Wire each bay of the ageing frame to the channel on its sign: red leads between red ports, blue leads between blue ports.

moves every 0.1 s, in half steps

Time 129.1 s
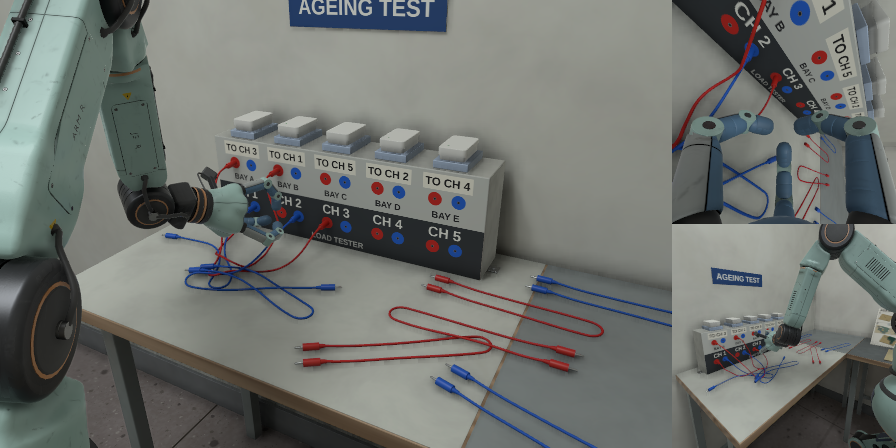C526 R471608483572541556569450447026t500479633i518510632m482511632e434503413

R567526475489572538500
R563536477494568542500
R553546479496558543500
R545550480498550540500
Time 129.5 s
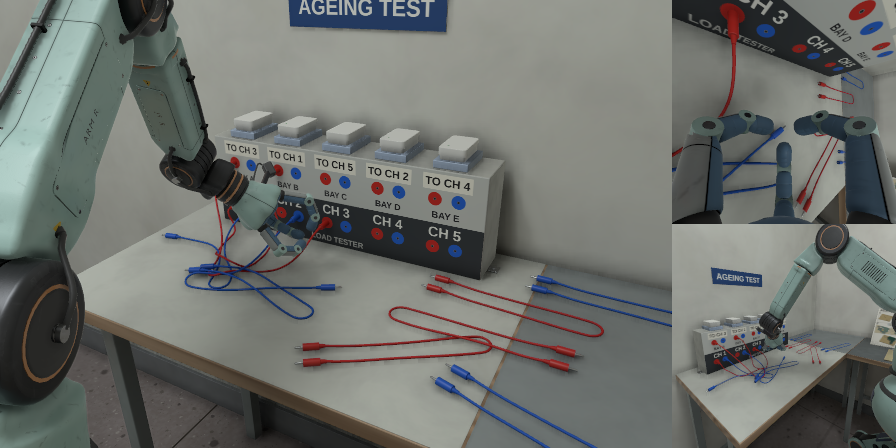C526 R487616475572568509544464418026t500479633i518510632m482511632e441506415

R531554479499534530500
R516550477500520518500
R506532484
R502510494500502503500
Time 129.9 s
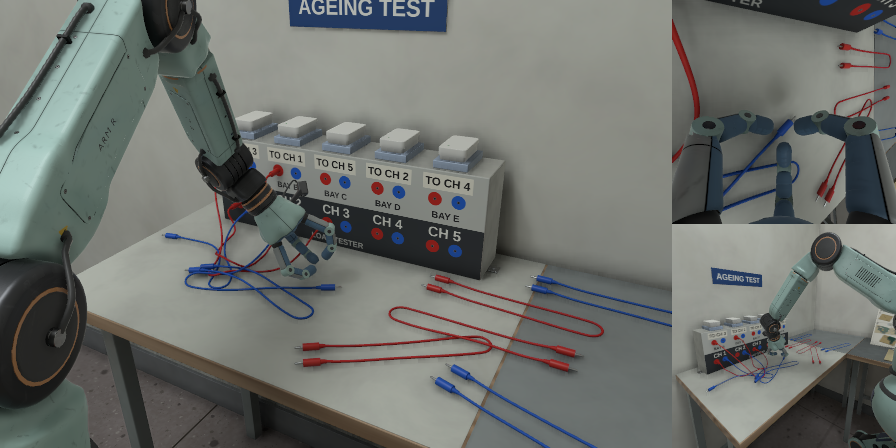C526 R491626471562579497534470411026t500479633i518510632m482511632e446510417

hold
hold
hold
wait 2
R502512488498498499500t500503499i498499499m501499499
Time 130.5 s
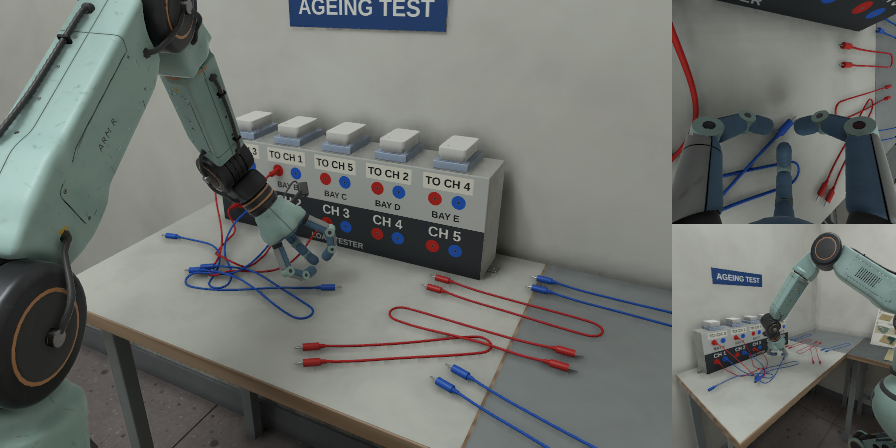C526 R491627470561579497534470411026t500479633i518510632m482511632e446510417

R505524478498496499500t500506497i493496496m506496496
R508530475500494500500t500503499i497499499m502499499
R508530475t500506497i493496496m507496496
R506530484500498500500t500500501i500500501m500500501
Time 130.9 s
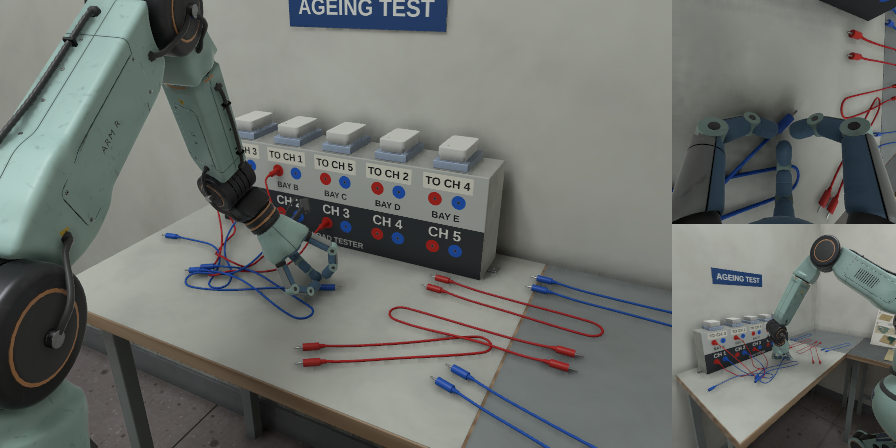C526 R492633465562579498537469412013t500485630i512507629m487508629e448511417

R501526496t500503499i495497498m505497498
R500518500t500496503i504502504m497502504
R500512500
Rt500494504i505503503m494502505
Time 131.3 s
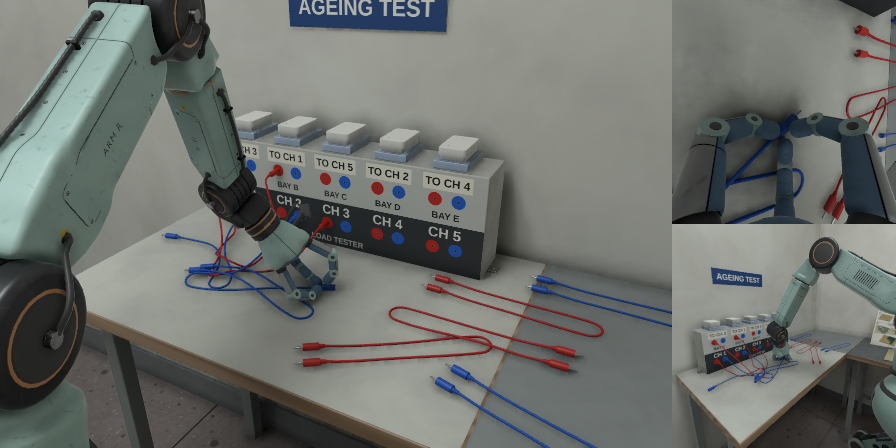C526 R492635465561579499537470412014t500486630i514508632m488508630e448513418

Rt500502503i497498501m500499503
Rt500503502
Rt500504502m502498502
Rt500504501i495497500m502496501
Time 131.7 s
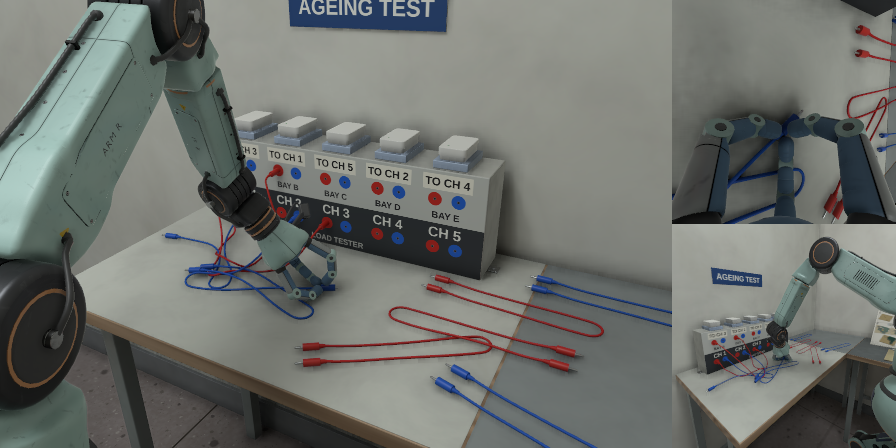C526 R492635465561579499537470412009t500488632i512506633m490509632e448513418

Rt500499500i499500499m503496500
Rt500499500m503495500
Rt500503498i496498497m502497497
Rt500504498i495497497m503496497
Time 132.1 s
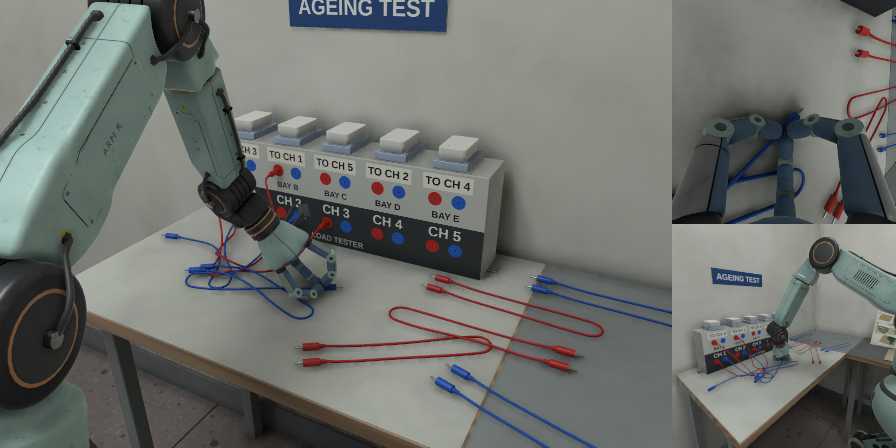C526 R492635465561579499537470412006t500489632i511506632m493506633e448513418

Rm502497497
Rt500504498m503496497
Rt500505498m503495496
hold
Rt500506497i497498500m505494495
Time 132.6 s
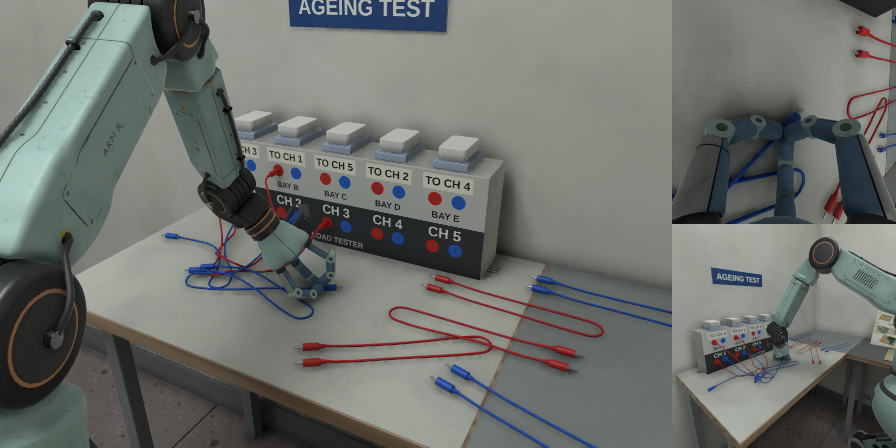C526 R492635465561579499537470412004t500490632i508504630m492507632e448513418

R503508497i494497498m506494495
R503494497t500506496i494497497m507494494
R503476497498498499500t500507496i494497497m508493493
R504450498502488494500t500507495i494497496
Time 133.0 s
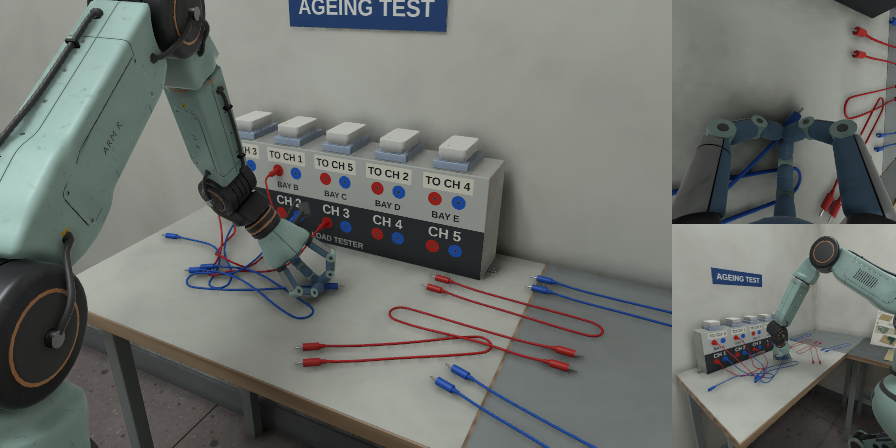C526 R493633465561579499538469413001t500491632i506503629m492507632e448511417

R508432491505476491500t500508495i493496496m509492492
R518428476509464486500i493496495m510492491
R531432463511452486500
R536440457513452490500t500509494
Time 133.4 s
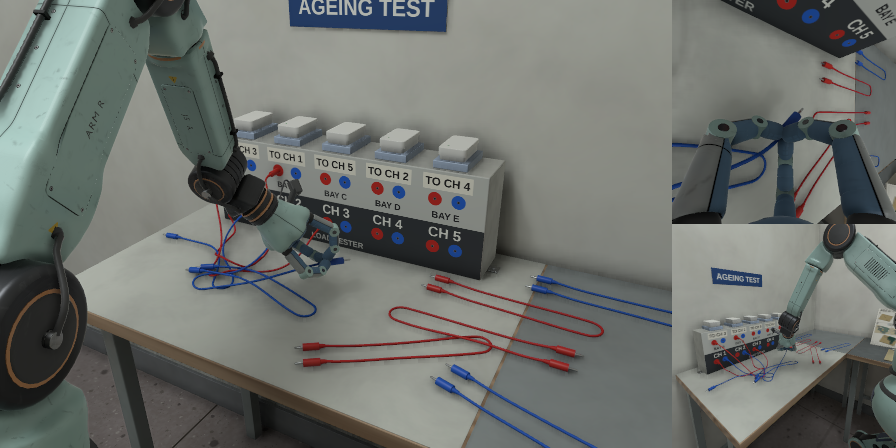C526 R496618461566573520557470423001t500491632i505503630m492507632e448498405

R540442455514454496500
R543448455511458499500
R543452458507462501500
R543456463503464500500
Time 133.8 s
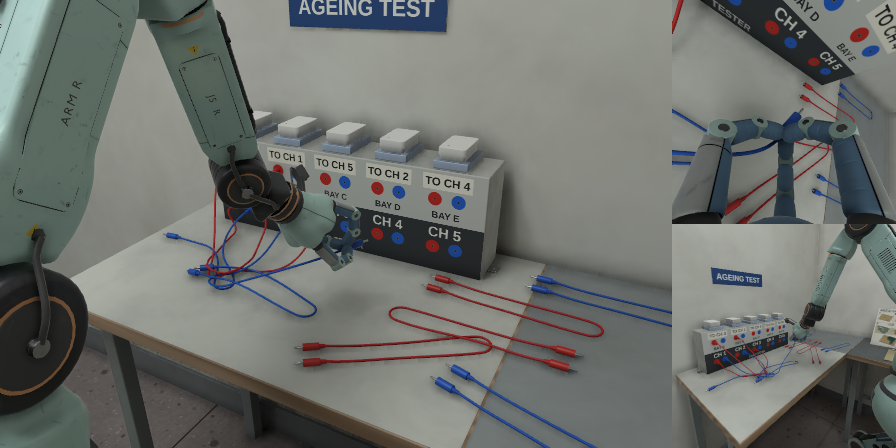C526 R504608453558569543576475440001t500491632i505503630m492507632e452486386

R542458468498464499500
R542464478491464495500
R540468492488464493500
R536476525486466491500
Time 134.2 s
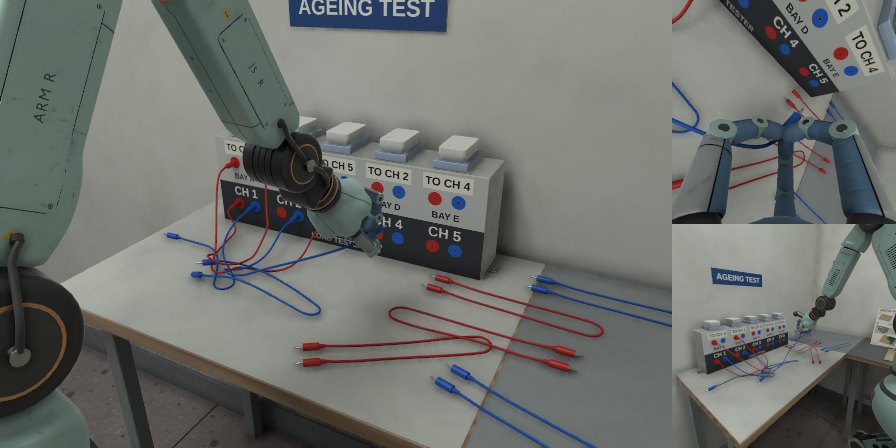C526 R514598447544570556589471466001t500491632i505503630m492507632e454482376

R530484561486470491500
R523494592492482494500
R517498605
R512500598498498499500i492495494m511491490
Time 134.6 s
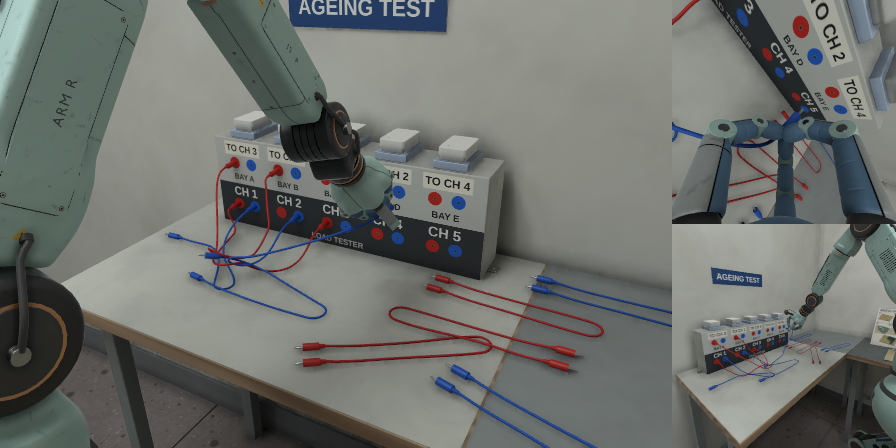C526 R519597464539572557592466480001t500491632i505503630m492507632e458486383

R509500580t500510493i490494493m513490489
R506500565t500509494i492495494m512491490
R503500549i493496495m511492491
R501500527i492496494
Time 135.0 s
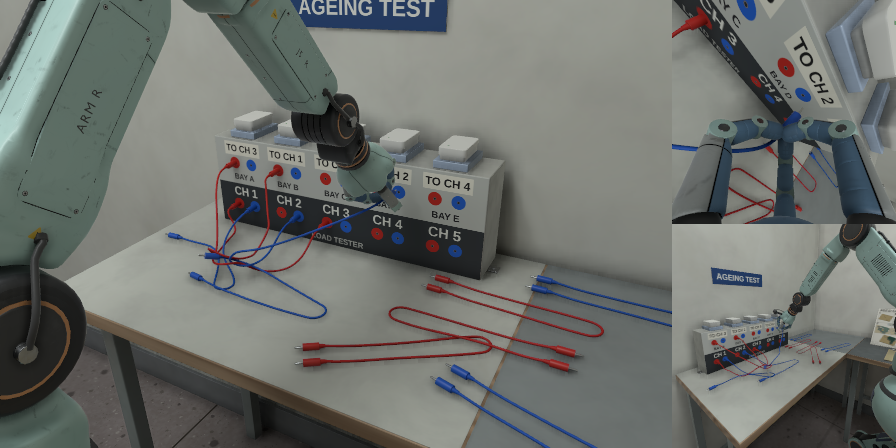C526 R521597479539573557592466481001t500491633i505503630m492507633e460492391

R500500510501500498500
hold
Ri492495494
hold
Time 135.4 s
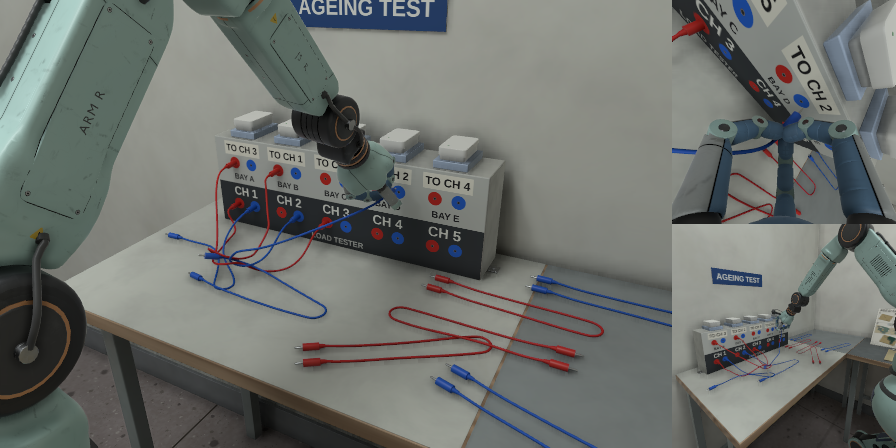C526 R521597480539572557592465481001t500491633i505503630m492507633e461492391

hold
hold
hold
hold
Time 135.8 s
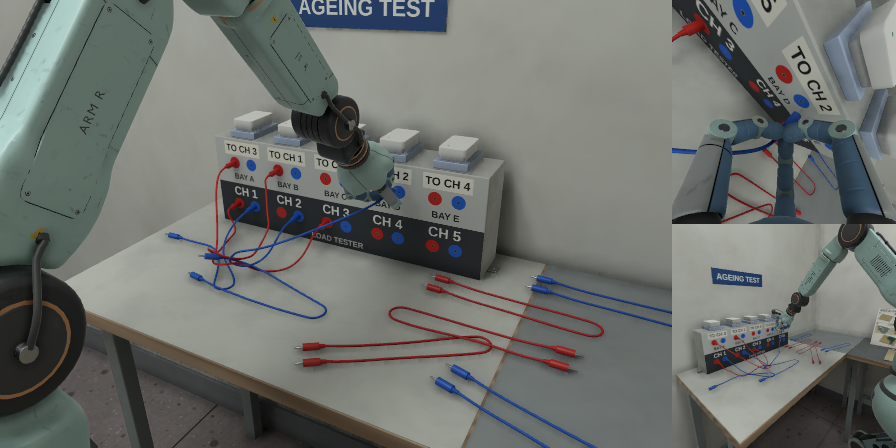C526 R521597480539572557592465481001t500491633i505503630m492507633e461492391

R502504507501494496500
R500510513501490493500
R503512513501492496500
R506512508
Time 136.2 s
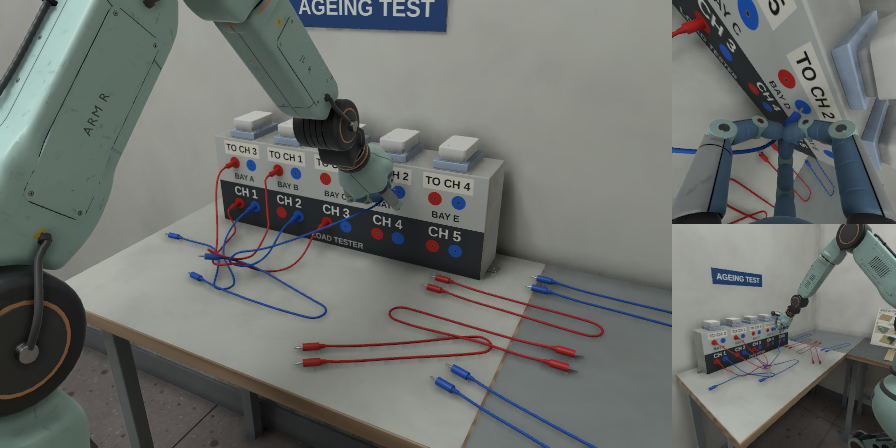C526 R521598482539571559591462485001t500491633i505503630m492507633e462494393

R510510503
R510508503
R508504506
R506502508
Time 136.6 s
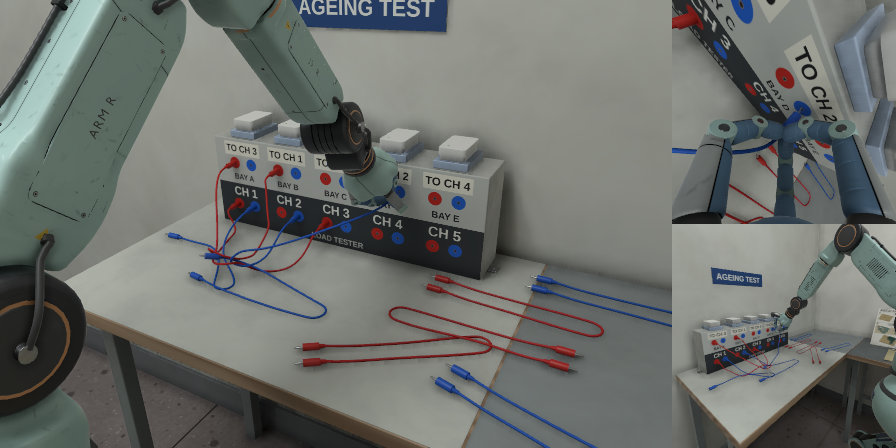C526 R523600483538571559591462486001t500491633i505503630m492507633e463495394

R505500507
Rt500510493i491494493m513491489
Rt500512492i489494491m514490487
Rt500513491i488493490m515489486
hold
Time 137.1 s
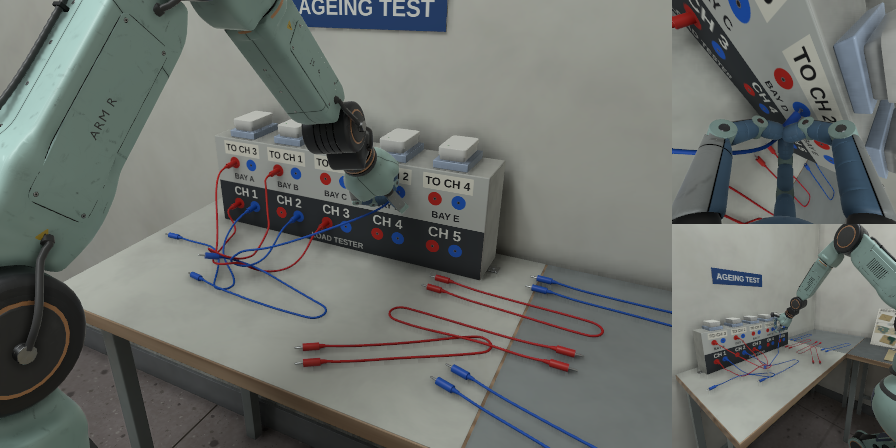C526 R524600483538571559591462486001t500491633i505503630m492507633e463496395

hold
R501500506512498495500t500515488i485491486m519487481
R502500507526498488500t500516488i484490485
R505498507530498486500m520487480
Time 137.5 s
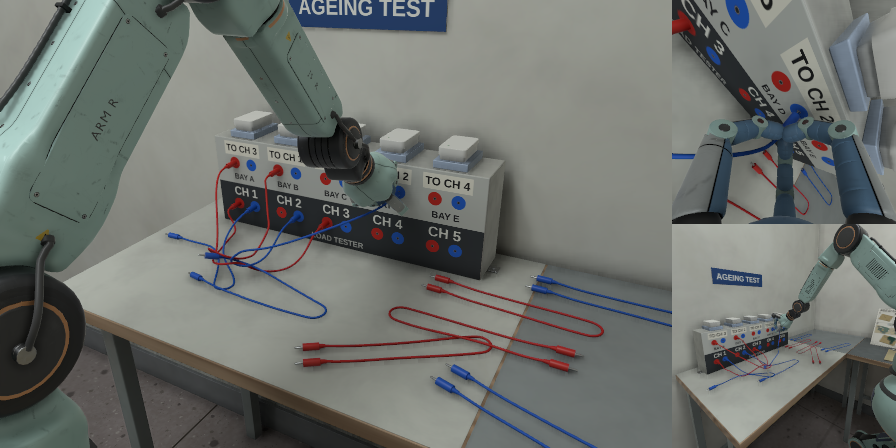C526 R524600484541563566590460483001t500491633i505503630m492506633e464496395

R506498505528498485500t500516487
R505498507530498483500
R506500508531498484500
R506500508531498484500
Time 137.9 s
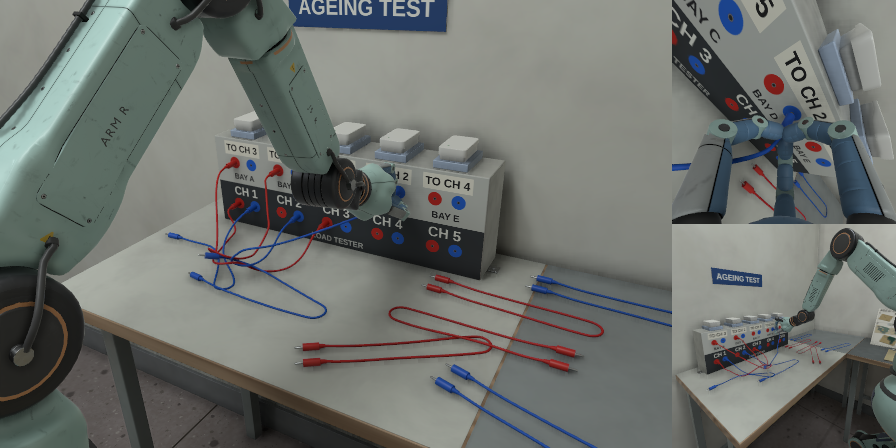C526 R524600484545543578586455475001t500491633i505503630m492507633e467500397

R507498511528498485500
R509496515519500490500
R512496520
R512496523
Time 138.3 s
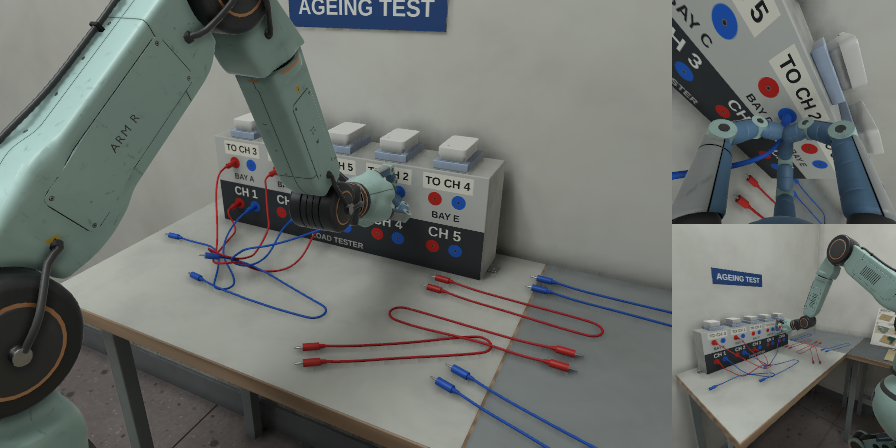C526 R524599485547530583583452470001t500491632i505503630m491507633e469504400

R515498526
R515496523
R517494527
R517494527
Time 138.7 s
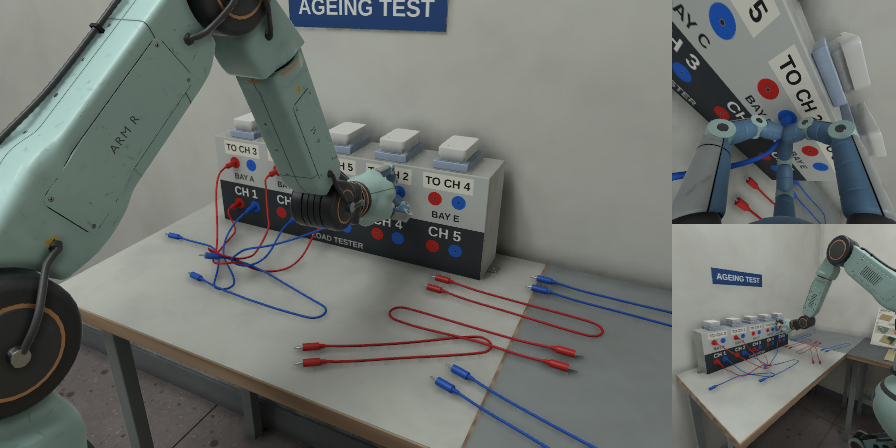C526 R525599486547530583583453470001t500490632i505503629m491506632e470504401

R517496527
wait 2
R507496511
R500496497
R499496494
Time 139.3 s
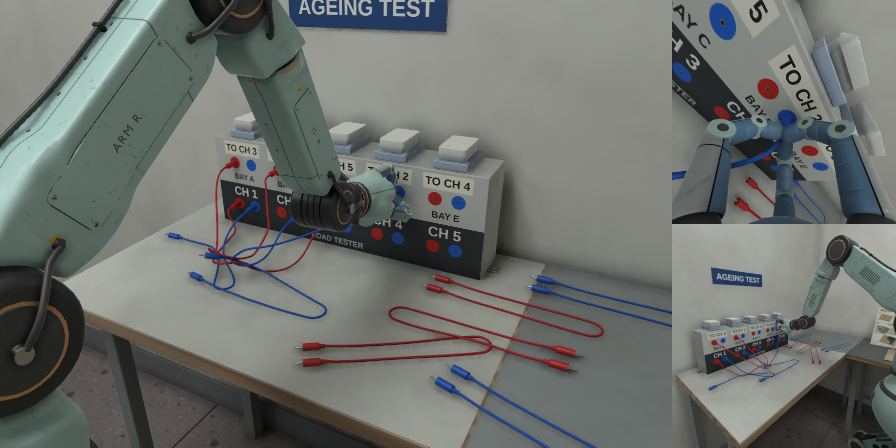C526 R525599486547530583583452470001t500491632i505503630m491506633e470504400

hold
R500496497
hold
hold
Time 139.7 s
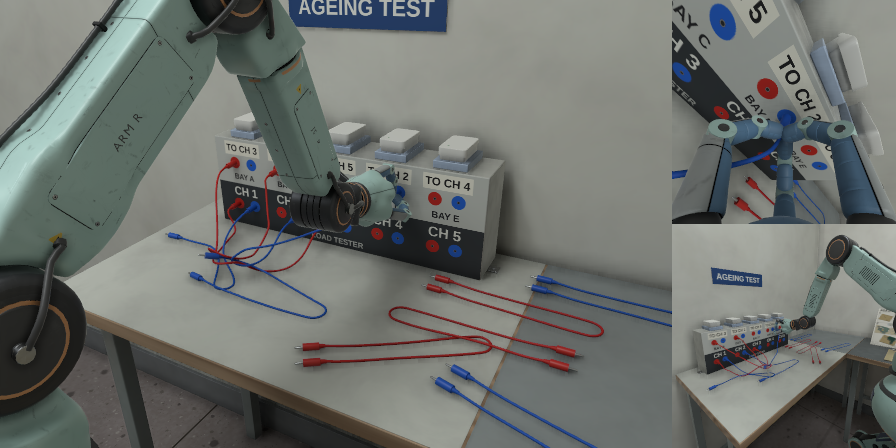C526 R525599485548529583582452470001t500491633i504503630m491506633e470504400

R501498498t500515489i486492487m519488482
R500500500t500506494i496497494m509493490
Rt500495499i507504500m497500497
R497496495i508504502m496501499
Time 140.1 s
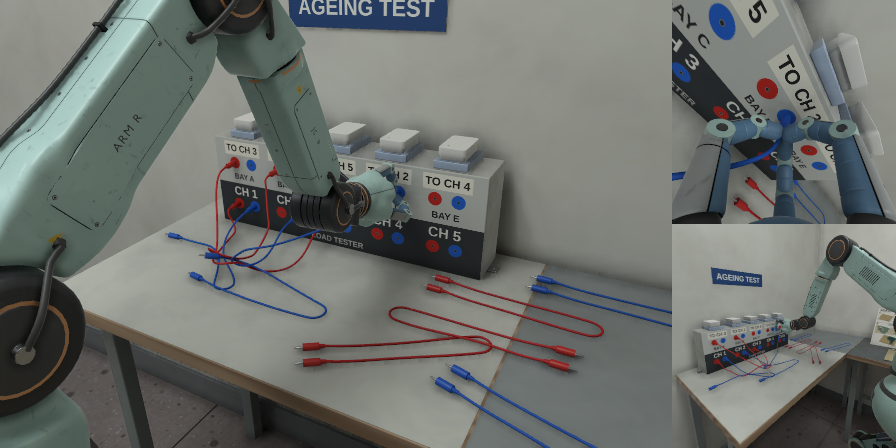C526 R525599485548529583582452470002t500490632i505503629m491506632e470504400

R486486473t500487500i513508503m489505500
R473478451500498500500t500490501
R458470434499494502500t500494501m494503501
R443468424495488503500i503501501
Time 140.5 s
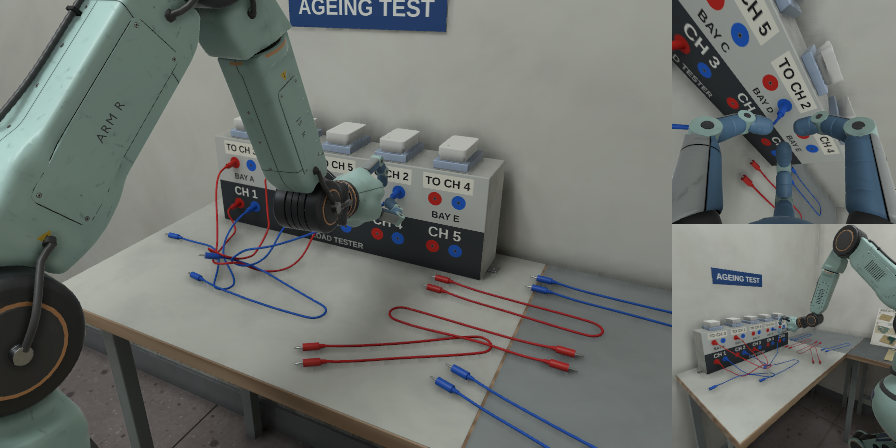C526 R517593474545530584584453473026t500478633i517511632m482510632e467497394

R419480435489476507500t500501500
R398498454482464509500
R388510472480458509500
R383518481478456511500
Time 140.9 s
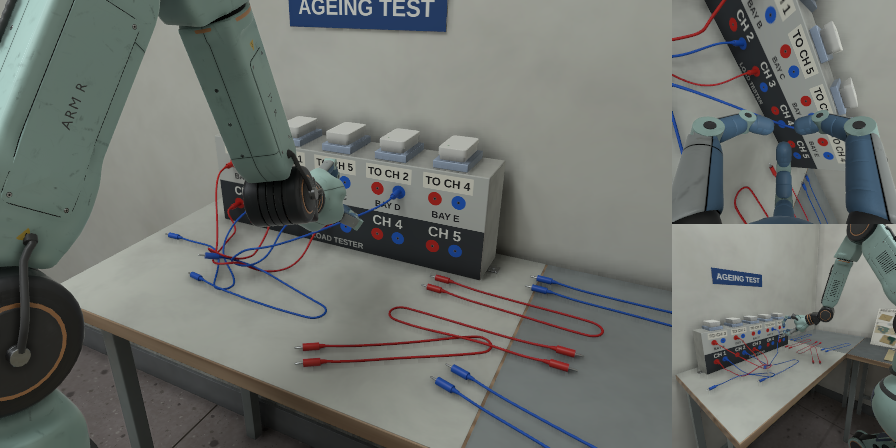C526 R494593465520543588590456501026t500479633i518510633m481510633e460487384

R382524488480452509500
R386528494479452506500
R385534498479450503500
R384536502479448501500
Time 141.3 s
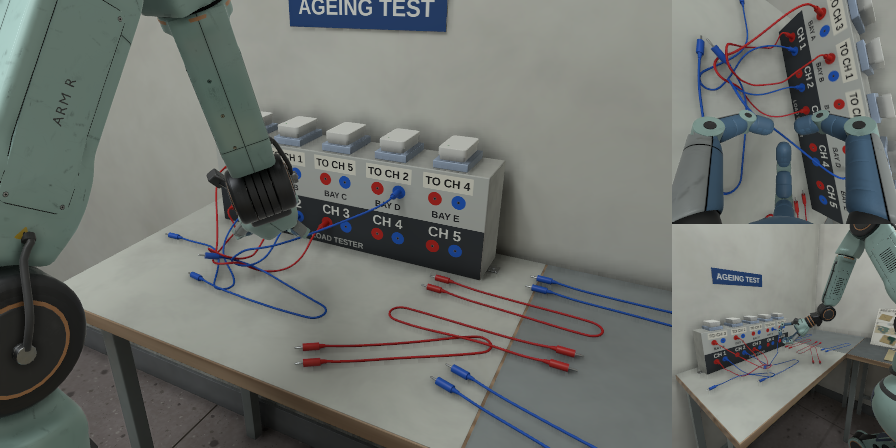C526 R468600464488556582584462539026t500479633i518510633m481510633e456485383

R387538505478444498500
R389542509478442495500
R390548513481442492500
R395554517482440488500
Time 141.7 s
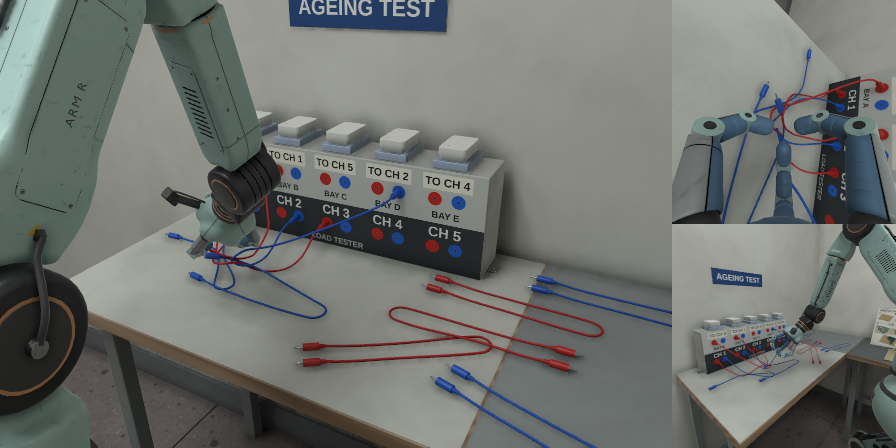C526 R443610465461569561558467575026t500479633i518510633m481510633e453488389

R411558523484444484500
R431560526488450483500
R461560528493464486500
R488554527496480492500
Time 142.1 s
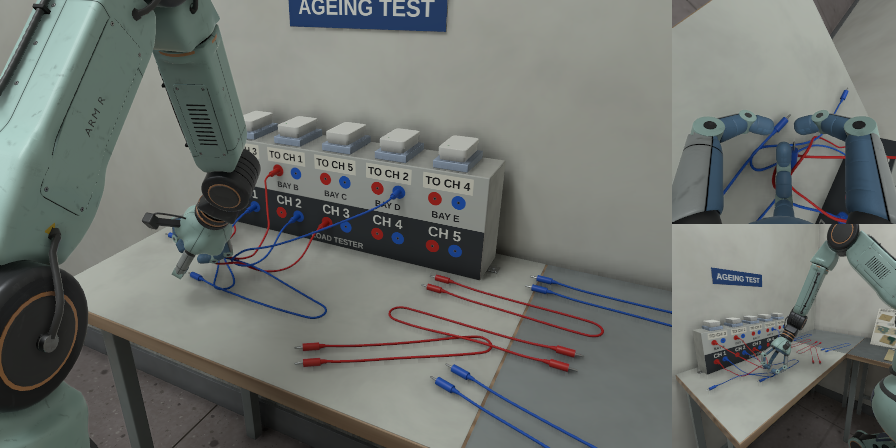C526 R431624470452578541527469591026t500479633i518510633m481510633e451497403

R500532516498492496500
hold
hold
hold
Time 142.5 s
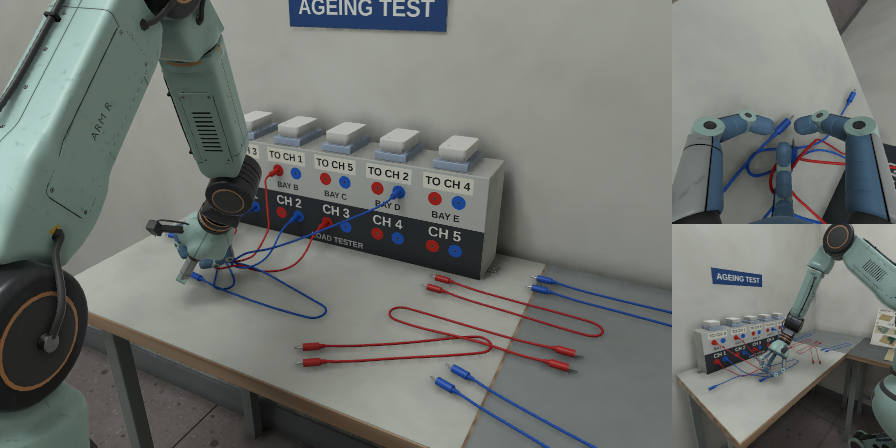C526 R431626472452579539525469592026t500479633i518510633m481510633e452500406

hold
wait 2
R498502506487494500500
R495504512476490498500
R496504515470488496500
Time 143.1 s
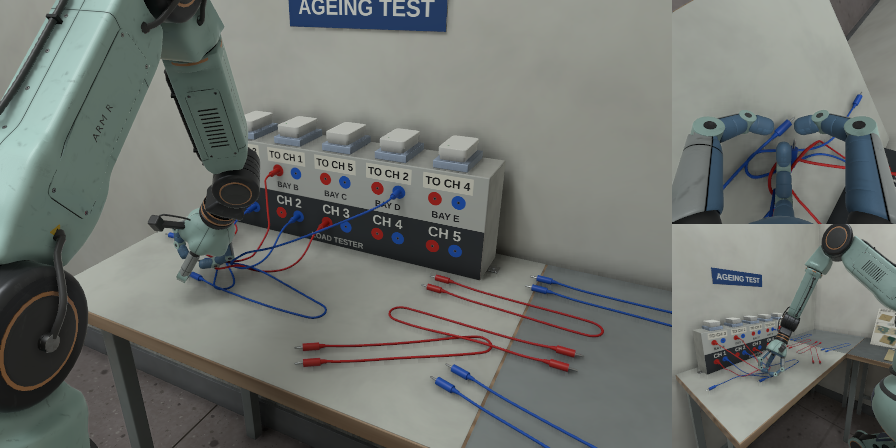C526 R431627473452582530521477595026t500479633i518510633m481510633e451502408

R496504515468488497500
R496504515468488497500
R496504515468488497500m501500500
R494506513470488496500
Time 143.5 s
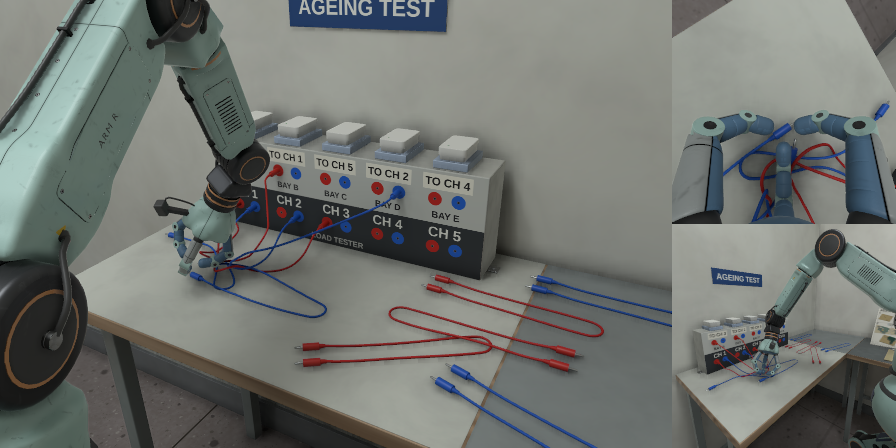C526 R430627475452587506512500599026t500479633i518510633m481510633e449508414

R494506513470486496500
R495506512468488497500
R495508512471488497500
R496520507483492499500m500501500
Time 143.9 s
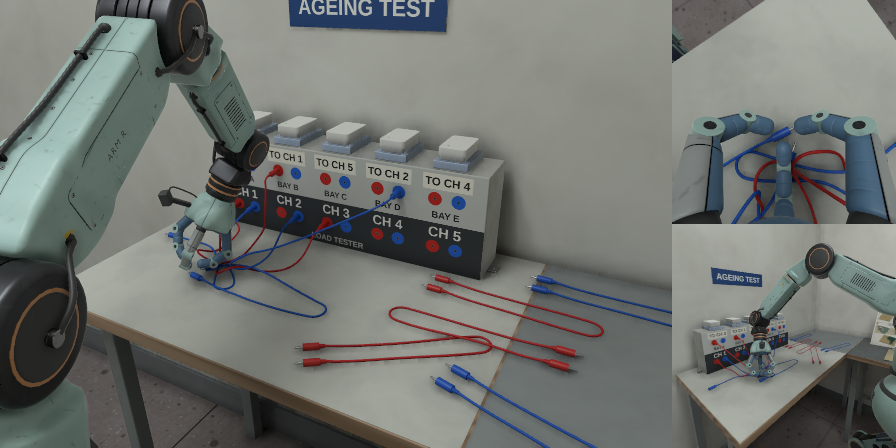C526 R429629477455587481503523597025t500479633i518510633m482510633e447518422

R499530502
R500524500
R500516500m497504502
R489508491m497503502
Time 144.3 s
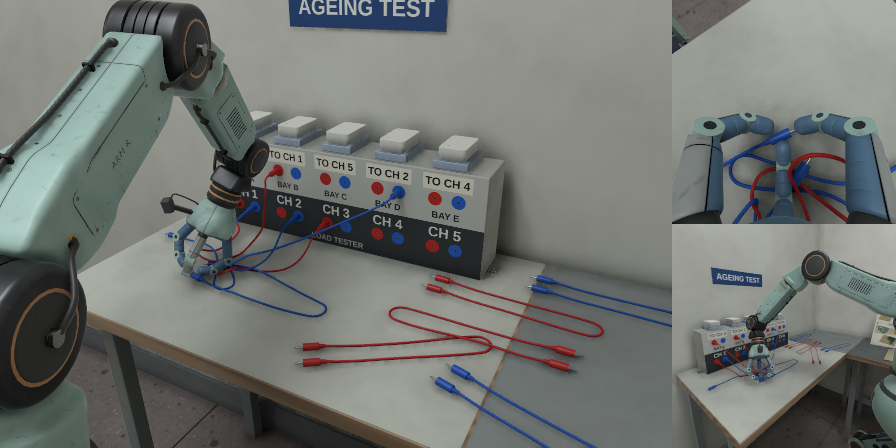C526 R429633477455587478502525597024t500479633i518510633m484509631e447523425

R481506479
R475506474m496503503
R475504471
R475504471m494503505
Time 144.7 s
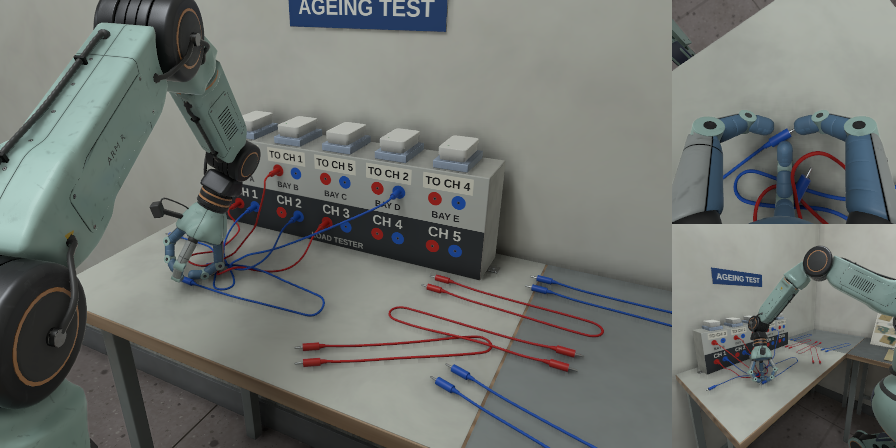C526 R425633472455587479502525597024t500479633i518510633m484511631e445519423

R475504471
R475506471m495501504
R475506471
R473506470
